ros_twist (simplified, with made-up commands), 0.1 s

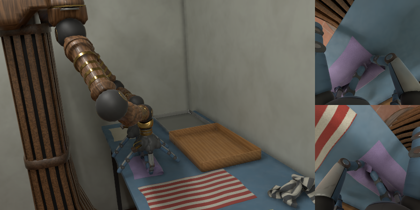R 359 -263 24, 0 0 -100, 0 100 0, 31, tips 0 -25 179, 146 0 158, 0 25 179, -145 0 158. L 357 -69 24, 0 0 -100, 0 100 0, 31, tips 0 25 179, 146 0 158, 0 -25 178, -146 0 158. Base. Camera 98 -1669 725, 22 94 -26, 97 -25 -8

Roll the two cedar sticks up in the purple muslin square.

right_twist: {linear: {x: -0.011, y: -0.009, z: 0.032}, angular: {x: 0.00, y: 0.00, z: 0.00}}
right_gripper: {position: 0.031}
right_thumb: {thumb_x: 0.000, thumb_y: 0.000, thumb_z: 0.000}
right_index: {index_x: 0.000, index_y: 0.000, index_z: 0.000}
right_middle: {middle_x: 0.000, middle_y: 0.000, middle_z: 0.000}
right_ring: {ring_x: 0.000, ring_y: 0.000, ring_z: 0.000}
left_twist: {linear: {x: -0.011, y: 0.012, z: 0.034}, angular: {x: 0.00, y: 0.00, z: 0.00}}
left_gripper: {position: 0.031}
left_thumb: {thumb_x: 0.000, thumb_y: 0.000, thumb_z: 0.000}
left_index: {index_x: 0.000, index_y: 0.000, index_z: 0.000}
left_middle: {middle_x: 0.000, middle_y: 0.000, middle_z: 0.000}
left_ring: {ring_x: 0.000, ring_y: 0.000, ring_z: 0.000}
cmd_vel: {linear: {x: 0.000, y: 0.000}, angular: {z: 0.00}}
